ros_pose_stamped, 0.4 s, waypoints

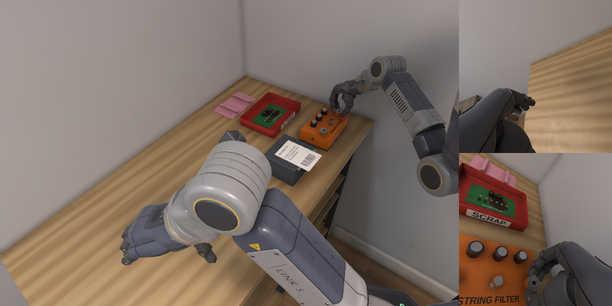R 282 -518 74, -1 0 -100, 64 -77 -1, 17, tips 15 33 123, 24 64 125, 6 65 124, -10 40 62, -21 39 55. L 553 155 277, 0 0 -100, -100 0 0, 96, tips 15 12 123, 21 -106 124, 4 -106 125, -13 -107 122, -28 -104 102. Base. Camera 377 324 697, 25 -66 -71, -96 -27 -9
right_pose: {position: {x: 0.2816, y: -0.5179, z: 0.0743}, orientation: {x: -0.940, y: -0.341, z: 0.005, w: 0.002}}
right_gripper: {position: 0.0174}
right_thumb: {thumb_x: 0.0148, thumb_y: 0.0326, thumb_z: 0.1233}
right_index: {index_x: 0.0236, index_y: 0.0645, index_z: 0.1247}
right_middle: {middle_x: 0.0060, middle_y: 0.0654, middle_z: 0.1245}
right_ring: {ring_x: -0.0096, ring_y: 0.0401, ring_z: 0.0617}
right_little: {little_x: -0.0206, little_y: 0.0391, little_z: 0.0555}
left_pose: {position: {x: 0.5531, y: 0.1548, z: 0.2765}, orientation: {x: 0.707, y: -0.707, z: -0.001, w: 0.001}}
left_gripper: {position: 0.0960}
left_thumb: {thumb_x: 0.0150, thumb_y: 0.0120, thumb_z: 0.1231}
left_index: {index_x: 0.0211, index_y: -0.1057, index_z: 0.1242}
left_middle: {middle_x: 0.0040, middle_y: -0.1062, middle_z: 0.1253}
left_ring: {ring_x: -0.0126, ring_y: -0.1069, ring_z: 0.1215}
left_little: {little_x: -0.0282, little_y: -0.1044, little_z: 0.1022}
base: {forward: 0.0000, left: 0.0000, turn_left: 0.000}

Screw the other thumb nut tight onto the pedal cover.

right_pose: {position: {x: 0.2825, y: -0.5185, z: 0.0736}, orientation: {x: -0.999, y: 0.033, z: 0.002, w: 0.000}}
right_gripper: {position: 0.0024}
right_thumb: {thumb_x: 0.0170, thumb_y: 0.0450, thumb_z: 0.1194}
right_index: {index_x: 0.0224, index_y: 0.0582, index_z: 0.1235}
right_middle: {middle_x: 0.0062, middle_y: 0.0589, middle_z: 0.1226}
right_ring: {ring_x: -0.0096, ring_y: 0.0401, ring_z: 0.0577}
right_little: {little_x: -0.0206, little_y: 0.0396, little_z: 0.0526}
left_pose: {position: {x: 0.5531, y: 0.1541, z: 0.2766}, orientation: {x: 0.707, y: -0.707, z: -0.001, w: 0.000}}
base: {forward: -0.0001, left: -0.0001, turn_left: -0.001}
